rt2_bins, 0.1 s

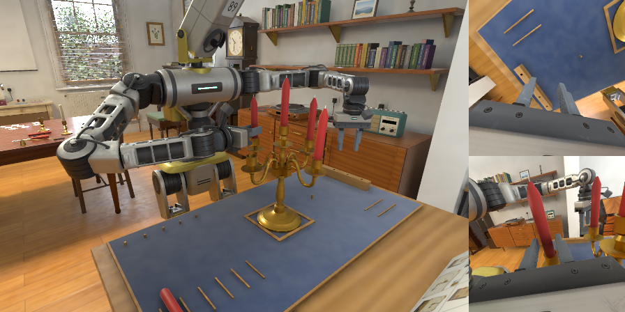R 301 52 1102, -23 97 -1, 97 23 5, 32. L 425 377 1014, 0 0 -100, -67 -75 0, 43. Base. Camera 941 -453 1316, -78 52 -35, 56 83 -1

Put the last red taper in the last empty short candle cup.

0 128 128 128 128 128 128 180 128 128 128 128 128 128 156 128 128 128
